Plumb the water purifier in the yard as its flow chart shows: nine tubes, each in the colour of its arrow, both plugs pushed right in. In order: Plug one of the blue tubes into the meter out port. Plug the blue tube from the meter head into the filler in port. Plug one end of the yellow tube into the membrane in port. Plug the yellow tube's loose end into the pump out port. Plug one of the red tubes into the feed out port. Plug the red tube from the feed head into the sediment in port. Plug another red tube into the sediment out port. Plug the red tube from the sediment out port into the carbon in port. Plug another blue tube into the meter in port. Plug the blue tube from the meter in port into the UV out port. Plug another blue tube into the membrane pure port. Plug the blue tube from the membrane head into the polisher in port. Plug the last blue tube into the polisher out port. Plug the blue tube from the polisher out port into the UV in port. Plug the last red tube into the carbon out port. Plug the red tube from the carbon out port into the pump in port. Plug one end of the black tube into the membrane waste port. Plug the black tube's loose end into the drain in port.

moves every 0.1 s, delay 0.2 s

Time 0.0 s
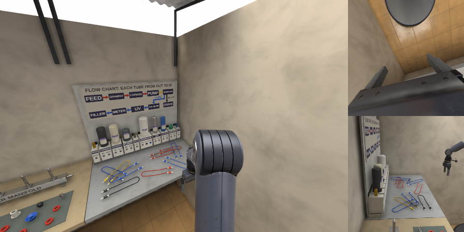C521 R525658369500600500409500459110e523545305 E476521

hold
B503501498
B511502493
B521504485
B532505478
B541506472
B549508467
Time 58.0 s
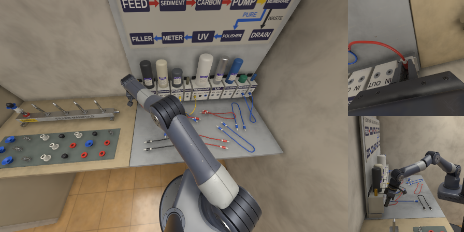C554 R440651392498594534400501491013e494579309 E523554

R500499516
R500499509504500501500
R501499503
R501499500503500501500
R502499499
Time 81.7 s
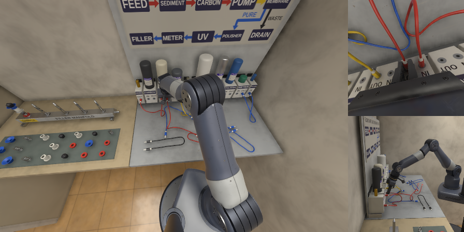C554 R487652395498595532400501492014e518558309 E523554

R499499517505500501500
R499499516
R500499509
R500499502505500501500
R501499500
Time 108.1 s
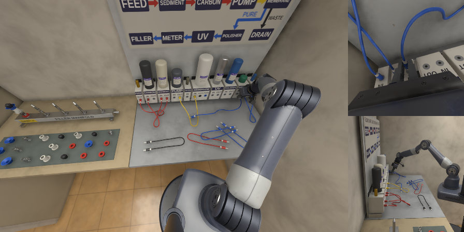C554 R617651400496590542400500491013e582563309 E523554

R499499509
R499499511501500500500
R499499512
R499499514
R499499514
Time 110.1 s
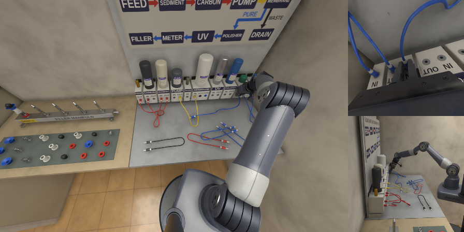C554 R616652405496590543400500491017e582567311 E523554

hold
R500497498
R499486493500498500500
R496475486500494500500
R484469479500483500500
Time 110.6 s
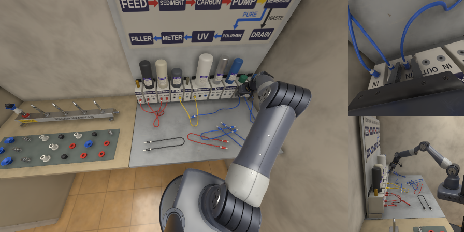C554 R616649404496591542400500490028e582565310 E523554

R470471474499472500503
R458479473499467500500
R450488475499466500500
R444495476499465499500
R441499476499466499500
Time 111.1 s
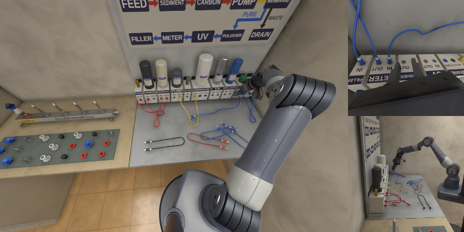C554 R599637392477591535417500445031e576553302 E523554

R440502476499467500500
R441504477499468500500
R441506478499467499500
R442507479499467499500
R444510479499466500500
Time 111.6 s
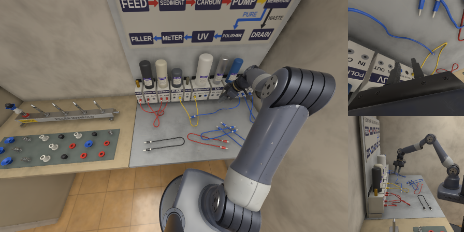C554 R567639379464592514466501406031e564547300 E523554

R448514480500466500500
R455520483500466499500
R464524486500469499500
R477525491500478500500
R489522495500487500500
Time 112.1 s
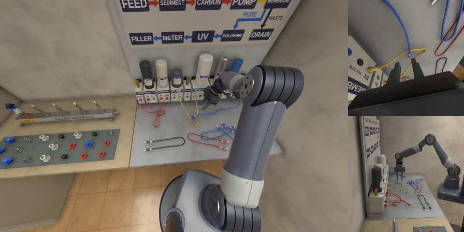C554 R540649370465593490528500404031e553550305 E523554

R497513497
hold
hold
hold
R500490499502504496500
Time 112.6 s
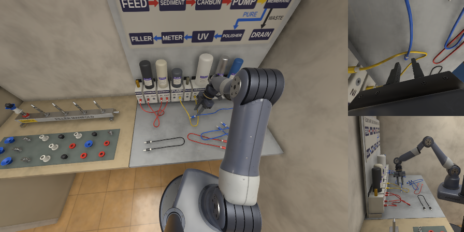C554 R537655369466593485539500408031e551553309 E523554

R498482498504508492500
R494485496505513486500
R491494495504516482500
R491503495504516482500
R493510496503514484500
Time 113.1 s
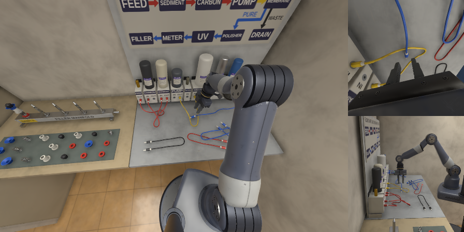C554 R535650368483598496521500402031e546545301 E523554

R496516497502511488500
R498519498501507493500
R500512498500503497500
hold
R501499499
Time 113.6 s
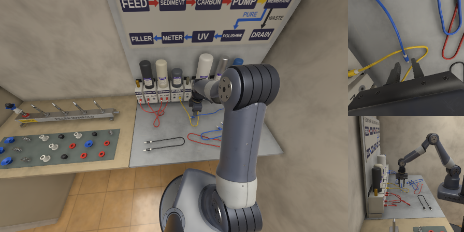C554 R533657367502600500504500400031e539546301 E523554

hold
R501501499
R502509499
R502516499500499500500
R501515499
R501511500
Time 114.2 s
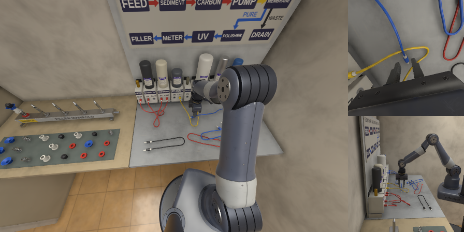C554 R533660367502600500504500400031e539548304 E523554

R501509499
R501507499
R501504499
hold
hold
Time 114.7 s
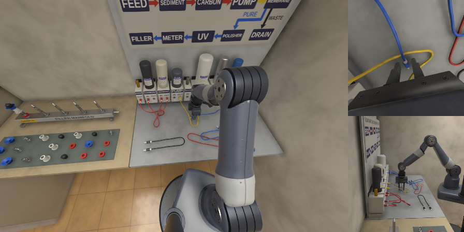C554 R533666367502600500505500400031e539550306 E523554

R500499499500500500469
hold
hold
hold
hold
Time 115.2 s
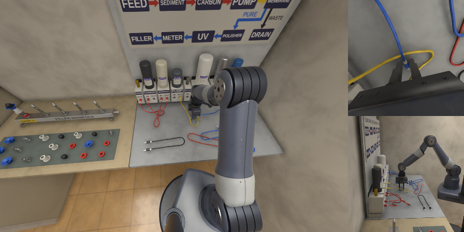C554 R533666367502600500505500400015e539550306 E523554

hold
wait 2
R501487499
R503473500500503501500
R509459504501512504500
R517453509501521508500
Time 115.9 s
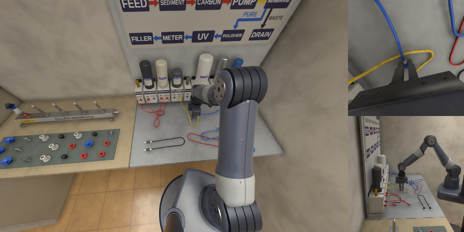C554 R533663367502600500505500400013e540548303 E523554

R527458514502528510500
R536469519502532511500
R542479522504533511500
R545485524506534510500
R546490525507534509500
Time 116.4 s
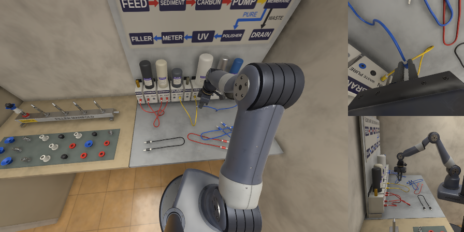C554 R547642375486599506458500409013e551543298 E523554

R546495525509533508500
R543499524510533507500
R540504523510533505500
R533514521511533504500
R525522518511531503500
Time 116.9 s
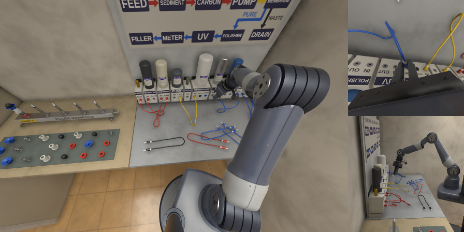C554 R571639389482593532412500452013e562545299 E523554

R515526512507522501500
R506524506504511500500
R501515502502504499500
hold
hold
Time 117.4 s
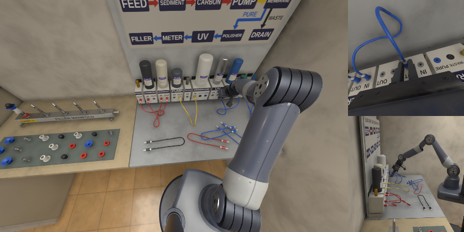C554 R581651396495587549400499491013e564550303 E523554

hold
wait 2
R499499502
R498500504
R498500506
R499499507
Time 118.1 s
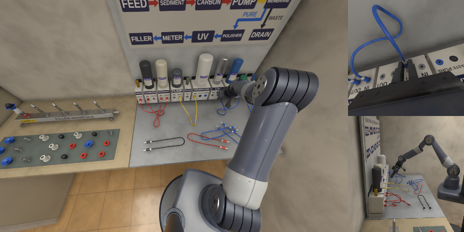C554 R580651397496587549400500491013e564550304 E523554

R499499509
R499499511
R499499512
R499499514502500501500
R499499514503500500500
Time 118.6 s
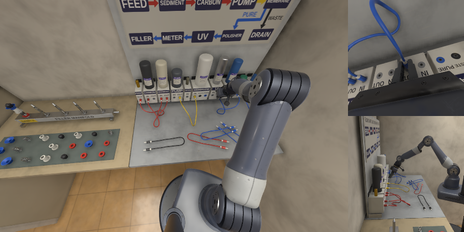C554 R580652402496588548400500491013e564553307 E523554

R498499516
R498499518
R498499520
hold
R499499514
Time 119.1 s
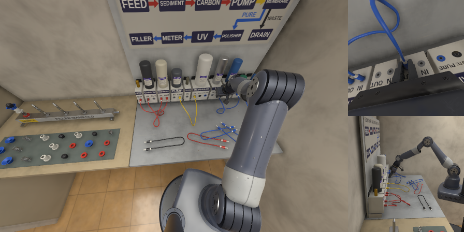C554 R580652404496588547400500491013e564555310 E523554

R499499508
R500498502503500500500
R500498499
R499498498
R499498498
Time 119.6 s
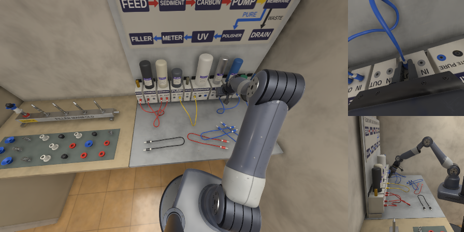C554 R580652403496588548400500491013e564553307 E523554

hold
hold
R499498498501500500515
hold
hold
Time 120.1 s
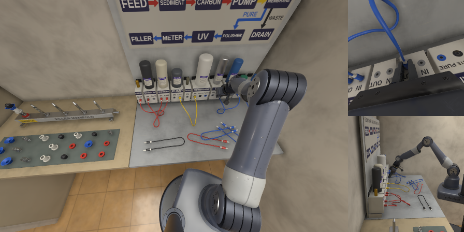C554 R580652403496587548400500491018e563553307 E523554

R501499499
R501492495501501501500
R502480488500503501500
R503472480499508500500
R504472474499514500500
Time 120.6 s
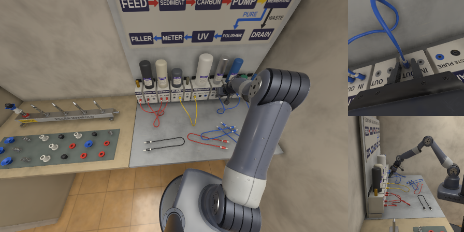C554 R580648400496587549400500493028e563550304 E523554

R504479471498519500496
R505487469497521500500
R506494468497522500500
R507499467498522501500
R507503467498523501500
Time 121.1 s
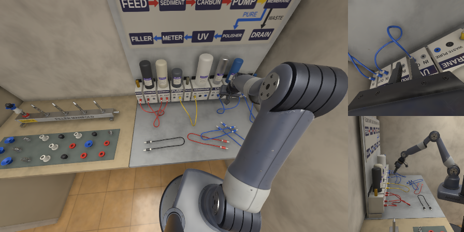C554 R583638385513589544404500528024e558539291 E523554

R507505465498524501500
R508507464497525501500
R509509462497526502500
R509513461498528502500
R509516461498530502500
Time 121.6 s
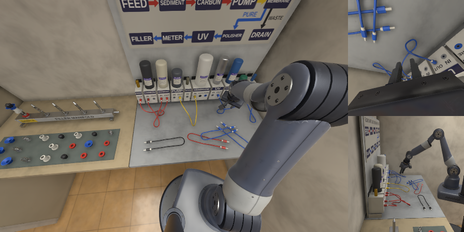C554 R587642366528591531426500568024e556535284 E523554

R509522463498531503500
R510529468498532503500
R508531477498527503500
R505529488499517502500
R503520496500508501500
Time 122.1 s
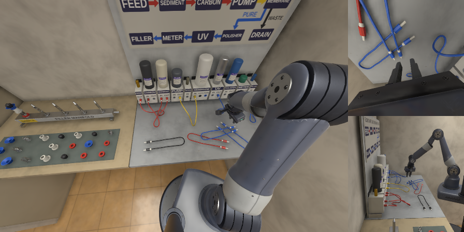C554 R592655348535593510473500596024e558538288 E523554

R501509499
hold
R500499499
hold
R504499500500499501500
R509500502499498505500
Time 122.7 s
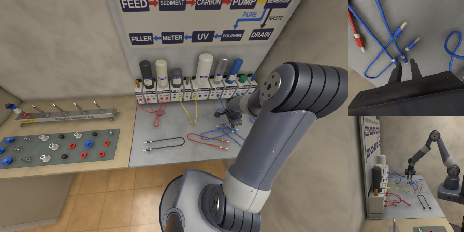C554 R593661347535594507480500598024e559540292 E523554

R512504502499496508500
R510511501498495509500
R505515500498496507504
R502515499
R497511498
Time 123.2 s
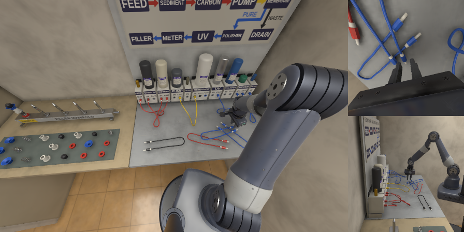C554 R597665348522597506473500596028e565543295 E523554

R491506496
R491502496
R495500497
hold
hold
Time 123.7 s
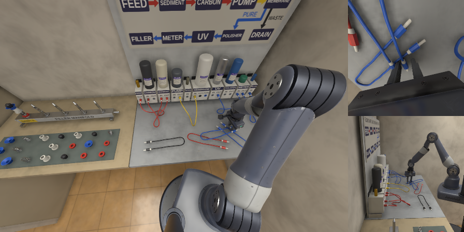C554 R594668347522597506473500596028e565544296 E523554

R500499499500500500472
hold
hold
hold
hold
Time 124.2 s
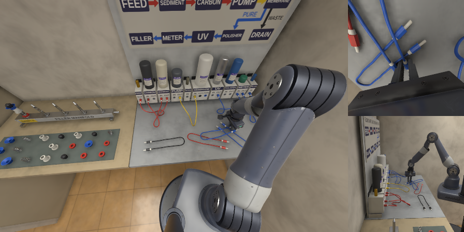C554 R594668347522597506473500596014e564544296 E523554

hold
hold
R500486499
R498470499500497500500
R492455502501486499500
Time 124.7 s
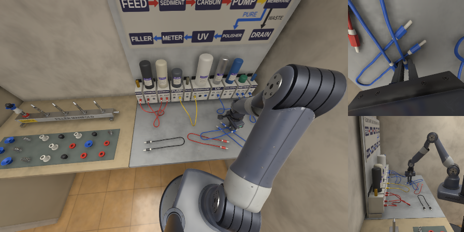C554 R594666347522597506473500596013e564543294 E523554

R484448506501475498500
R474454516502468497500
R465467527502463497500
R460479540502462498500
R458487548503462498500
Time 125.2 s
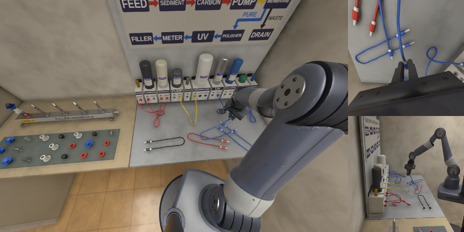C554 R583643354520596519432500573013e555533281 E523554

R460495553504463499500
R463502554504464499500
R469512553504466500500
R476521547504469500500
R486527532503479500500
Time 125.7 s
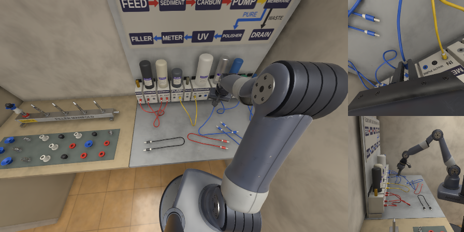C554 R562642382505594533401500513013e552540293 E523554

R494526517502489501500
R499516506501496501500
hold
hold
R501500499500500500500
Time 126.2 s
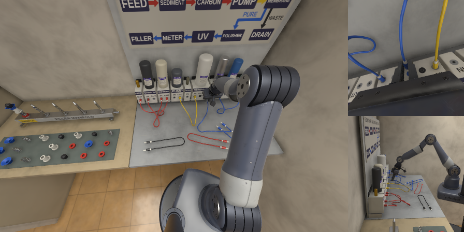C554 R557652392497593536400500491013e552548303 E523554

R501500499
hold
hold
hold
hold
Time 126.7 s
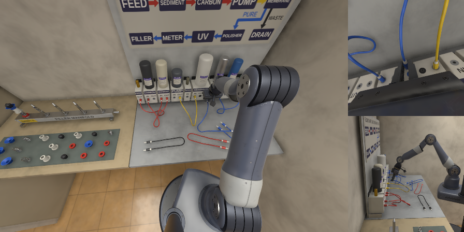C554 R558652392497593536400500491013e552548303 E523554

hold
R501499504
R500499508
R500499507
R500498504
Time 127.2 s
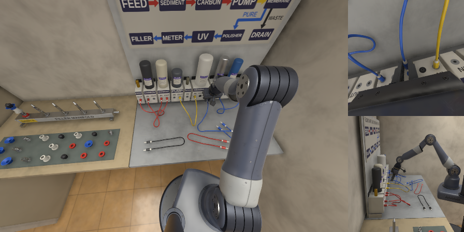C554 R558652394497593536400500491013e552549305 E523554

R500498505
R500499506
R499500509
R500500512501500500500
R500499514
